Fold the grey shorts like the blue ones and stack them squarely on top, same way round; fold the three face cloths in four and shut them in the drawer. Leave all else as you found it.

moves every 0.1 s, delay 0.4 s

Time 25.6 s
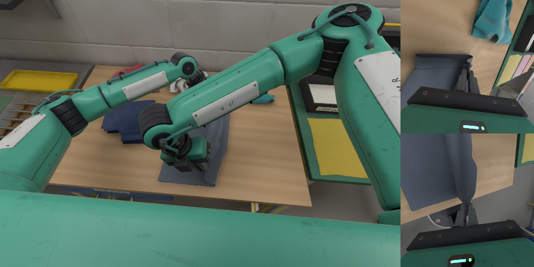C558 R506628301541591497591459493006e568551329 L520642372556583496582444493005e412600324 E505557

R497504499499500499500 L499501499500500500500
R487511500499500497500 L494505499500500496500
R479517501500500495500 L490509500499500494500
R474520502500500495500 L488511500499500493500
R475521501500500495500 L488510500500500493500
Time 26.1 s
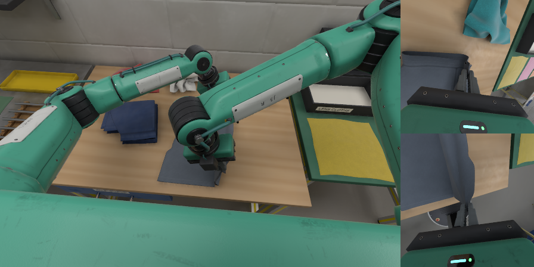C558 R517624300535594498593465493006e582547328 L526640371548587496587451493005e419597328 E505557

R478520500500500496500 L491509500500500494500
R480518500500500496500 L491508500499500494500
R481518501500500496500 L492507500499500494500
R481518501500500496500 L491507500500500494500
R481518501500500496500 L491507500500500494500
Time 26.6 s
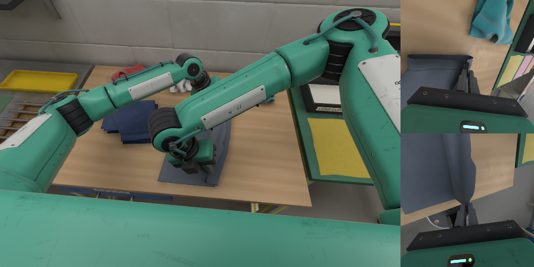C558 R507633301542591497590458493006e568554329 L522645372557582496582443493005e413602323 E505557

R481517500500500497500 L491507499500500494500
R481517500500500497500 L491507500500500494500
R480518501500500497500 L491508500499500494500
R480517501500500497500e478519493 L492507500499499494500
R482516501500500497500e479521492 L492506500500500494500
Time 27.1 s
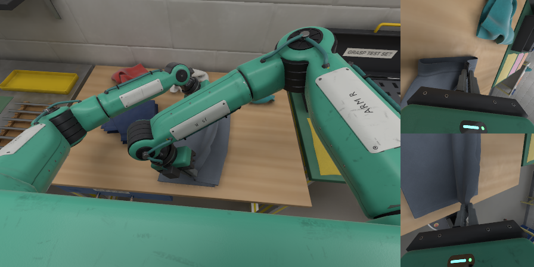C558 R496643302550587496587450493006e552561328 L517649372566575495575434494005e407607318 E505557

R484515500500500497500 L493505500500500495500
R487512499 L495504500500500496500
R491508499500500499500 L496503499500500497500
R496503499
R499500499
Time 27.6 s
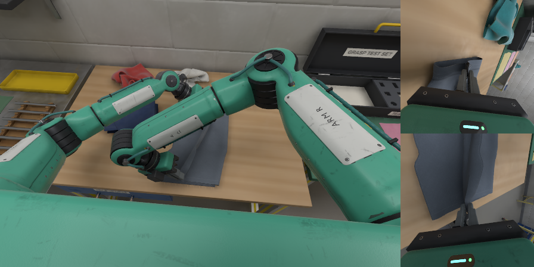C558 R486652302555583496583445493006e539570325 L512653372574568494567426494005e403612313 E505557

hold
hold
R499498499 L499498500
R496498499500500501515 L497497500500499501516
R494496499 L494494500500499502500
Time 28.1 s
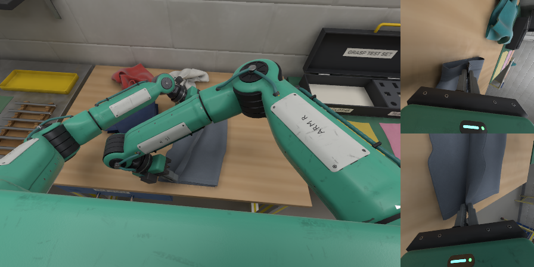C558 R482656303557582496582443493006e533574323 L510655372576564494564423494005e402614311 E505557

R493495500500500502512 L492493500500500503509e494491504
R491495500500500503500 L490494500500500504500
R490497500500500504500 L488497500500500505500
R488498500501500505500 L487499500501500505500
R487499500501500505500 L486499500501500505500
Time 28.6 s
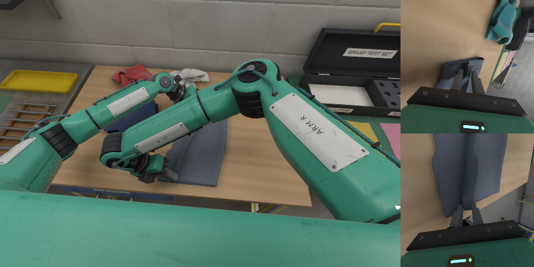C558 R480655303556582495582443494024e533574322 L508653373575566494565425495024e401613311 E505557

R486499500501500505500 L485498500500500505500
R486498501500500506500 L485498500500500505500
R485498501500500507500 L485497501501500506500
R485497501501500507500 L486497501501500507500
R487497500501500507500 L487496500501500507500
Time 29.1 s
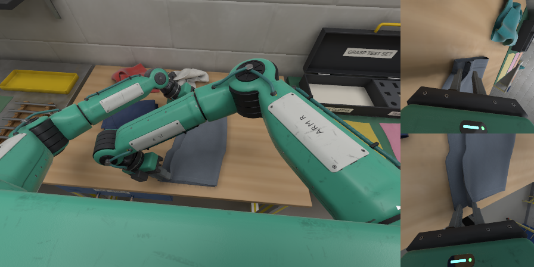C558 R473654303550587496586450493024e531573322 L501652373569572495572430495024e397609312 E505557

R490496500501500506500 L487496499500500507500
R494495499501500506500 L489494500500500506500
R497494499500500506500 L492493500500500505500
R499493499500500505500 L494492500501500505500
R499491499501500505500 L494491499501501505500
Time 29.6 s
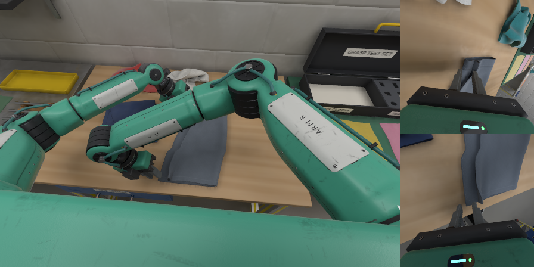C558 R465654304539592497592461493024e530573321 L493651374561579496579439494024e393604312 E505557

R498490499501500504500 L493489499500501504500
R499489499500500504500 L493489498500500504500
R499487499500500505500 L494487499501500504500
R499486499500500505500 L495486499501500504500
R500485499501500504500 L496485498500500504500e499488506
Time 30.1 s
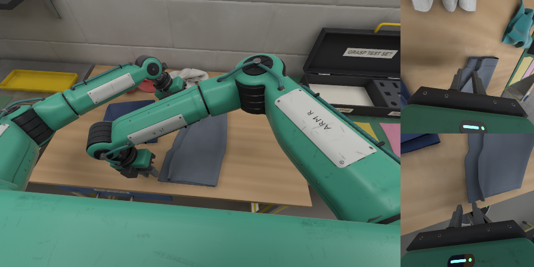C558 R463650304530595498595470492024e533571323 L488648374553585496584447493024e391600313 E505557

R500484499501500504500 L496484498500500505500
R499483499500500505500 L497483498500500504500
R500485499500500504500 L499484498500500504500
R500488499500500503500 L499488498500500503500
R500491499500500502500 L500491498501500502500
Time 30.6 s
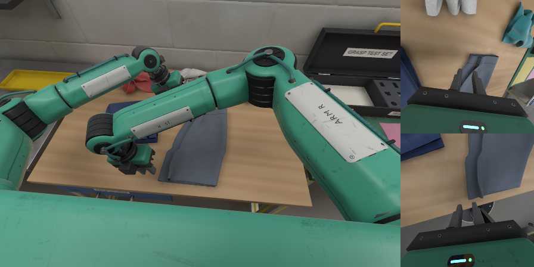C558 R463643304523597498597477492024e537568325 L485641374547588496588453493024e389595315 E505557

L500495499
R501497499 L501497499
hold
R501499499
hold
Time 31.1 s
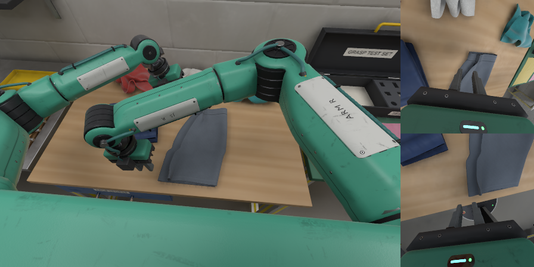C558 R462637304517599498598483492024e541565326 L484635373542591497590458493024e389591317 E505557

hold
hold
R502500498 L502500499
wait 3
R503500499500500501503 L504500499500500502503
R506501499500500501496 L508501499500500503495
